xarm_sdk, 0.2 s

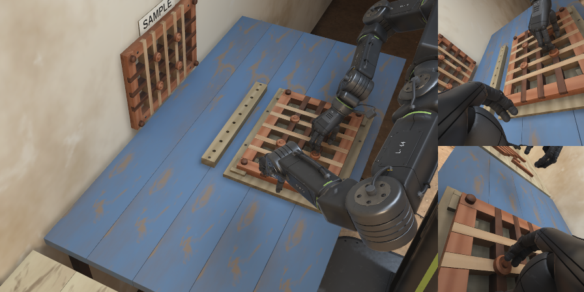R 292 0 72, 0 1 -100, 53 85 1, 40, tips 12 13 105, 20 65 105, 6 66 105, -8 34 55, -18 32 50. L 343 271 161, 0 0 -100, -54 84 0, 39, tips 12 -13 105, 20 -65 106, 5 -65 105, -9 -34 55, -18 -33 50. Base. Camera 119 1073 1102, 31 -64 -71, -89 -45 1
right.set_servo_cartesian([291.6, 0.4, 72.3, 179.6, 0.0, 148.3])
right.set_gripper_position(426)
right.move_thumb(12.1, 12.8, 104.8)
right.move_index(20.1, 65.4, 105.3)
right.move_middle(5.8, 66.2, 105.5)
right.move_ring(-8.3, 34.1, 55.4)
right.move_little(-18.0, 32.5, 49.8)
left.set_servo_cartesian([343.1, 270.6, 161.4, -179.9, -0.2, -147.6])
left.set_gripper_position(413)
left.move_thumb(12.2, -13.3, 104.8)
left.move_index(20.1, -65.2, 105.7)
left.move_middle(4.9, -64.8, 105.0)
left.move_ring(-8.6, -33.6, 55.4)
left.move_little(-18.3, -32.5, 49.8)
base.move(0.0, 0.0, 0.0)

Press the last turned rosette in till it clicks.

right.set_servo_cartesian([308.2, -27.7, 94.9, 179.8, 0.1, 148.3])
right.set_gripper_position(418)
right.move_thumb(12.2, 12.9, 104.9)
right.move_index(20.1, 64.4, 105.3)
right.move_middle(5.8, 65.2, 105.5)
right.move_ring(-8.3, 34.3, 55.6)
right.move_little(-17.5, 32.6, 49.1)
left.set_servo_cartesian([342.5, 270.7, 161.8, -179.9, -0.1, -147.6])
left.set_gripper_position(417)
left.move_thumb(12.1, -13.4, 104.8)
left.move_middle(5.0, -64.5, 105.0)
left.move_ring(-8.7, -33.7, 55.2)
left.move_little(-18.0, -32.4, 49.7)
base.move(-0.1, -0.1, 0.0)
